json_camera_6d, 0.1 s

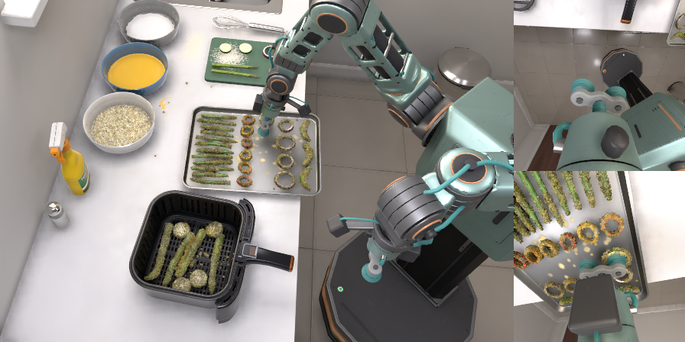R 22 -126 1393, -22 56 80, 16 -79 59, 0. L 194 147 830, -6 52 85, 29 -81 51, 40. Camera 1138, 5 -54 -84
{"right": {"position": [0.022, -0.126, 1.393], "rotation": [-0.962, -0.260, -0.082, 0.162, -0.788, 0.594], "gripper": 0.000}, "left": {"position": [0.194, 0.147, 0.830], "rotation": [-0.954, -0.280, 0.106, 0.294, -0.809, 0.509], "gripper": 0.040}}

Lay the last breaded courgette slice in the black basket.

{"right": {"position": [0.009, -0.118, 1.348], "rotation": [-0.936, -0.312, -0.162, 0.153, -0.776, 0.612], "gripper": 0.000}, "left": {"position": [0.195, 0.148, 0.829], "rotation": [-0.954, -0.281, 0.104, 0.294, -0.809, 0.509], "gripper": 0.040}}
